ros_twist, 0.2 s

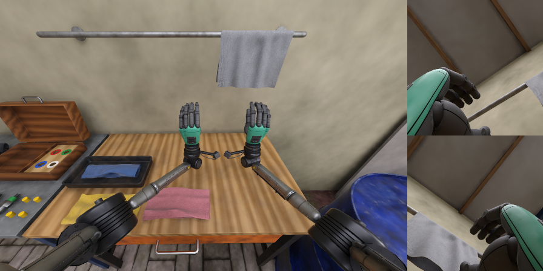R 595 -184 1150, 77 1 64, -64 1 77, 44, tips 15 17 124, 21 76 125, 4 76 125, -13 77 122, -28 78 110. L 590 30 1150, 77 -1 64, 64 0 -77, 44, tips 15 -17 124, 21 -76 125, 4 -76 125, -13 -77 122, -27 -79 109. Base. Head 0 34. Camera 113 0 1390, 79 0 -61, 0 -100 0

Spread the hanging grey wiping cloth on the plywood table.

right_twist: {linear: {x: 0.000, y: 0.000, z: 0.000}, angular: {x: 0.00, y: 0.00, z: 0.00}}
right_gripper: {position: 0.044}
right_thumb: {thumb_x: 0.000, thumb_y: 0.000, thumb_z: 0.000}
right_index: {index_x: 0.000, index_y: 0.000, index_z: 0.000}
right_middle: {middle_x: 0.000, middle_y: 0.000, middle_z: 0.000}
right_ring: {ring_x: 0.000, ring_y: 0.000, ring_z: 0.000}
right_little: {little_x: 0.000, little_y: 0.000, little_z: 0.000}
left_twist: {linear: {x: 0.000, y: 0.000, z: 0.000}, angular: {x: 0.00, y: 0.00, z: 0.00}}
left_gripper: {position: 0.044}
left_thumb: {thumb_x: 0.000, thumb_y: 0.000, thumb_z: 0.000}
left_index: {index_x: 0.000, index_y: 0.000, index_z: 0.000}
left_middle: {middle_x: 0.000, middle_y: 0.000, middle_z: 0.000}
left_ring: {ring_x: 0.000, ring_y: 0.000, ring_z: 0.000}
left_little: {little_x: 0.000, little_y: 0.000, little_z: 0.000}
cmd_vel: {linear: {x: 0.136, y: -0.231}, angular: {z: 0.00}}
head: {pan: 0.00, tilt: 0.00}
